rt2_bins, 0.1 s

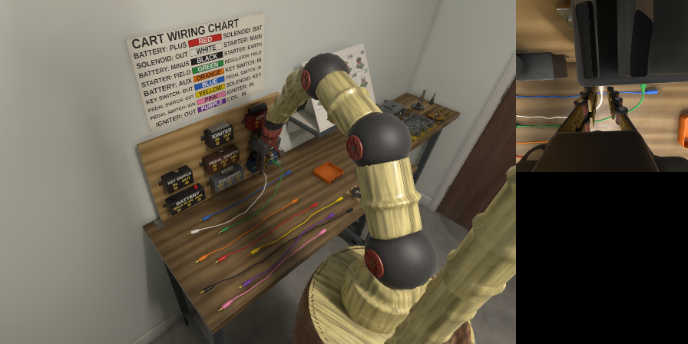R 663 -369 986, 21 -5 -98, -20 -98 0, 20. Camera 45 434 1833, 47 -59 -65, -78 -63 1

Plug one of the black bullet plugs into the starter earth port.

0 116 128 136 128 128 116 215
